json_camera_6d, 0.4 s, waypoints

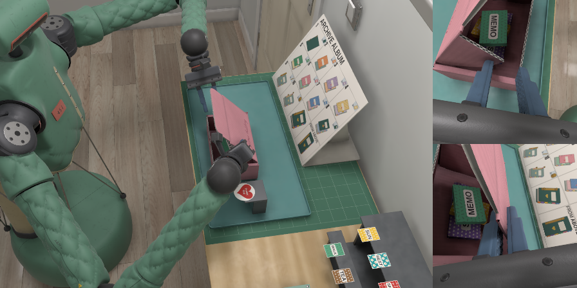R 71 3 1417, 25 -39 89, 74 -52 -44, 7. L -15 -118 1539, 26 96 10, -96 25 7, 30. Base. Camera 1217, 0 -64 -77
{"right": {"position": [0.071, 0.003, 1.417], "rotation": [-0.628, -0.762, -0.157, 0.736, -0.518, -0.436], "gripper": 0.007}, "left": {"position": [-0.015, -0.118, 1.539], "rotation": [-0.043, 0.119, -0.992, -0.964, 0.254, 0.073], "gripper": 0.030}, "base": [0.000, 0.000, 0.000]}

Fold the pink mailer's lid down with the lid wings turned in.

{"right": {"position": [0.071, 0.002, 1.418], "rotation": [-0.627, -0.762, -0.161, 0.738, -0.515, -0.435], "gripper": 0.005}, "left": {"position": [-0.006, -0.188, 1.514], "rotation": [-0.060, 0.146, -0.987, -0.956, 0.275, 0.099], "gripper": 0.056}, "base": [0.000, 0.000, 0.000]}
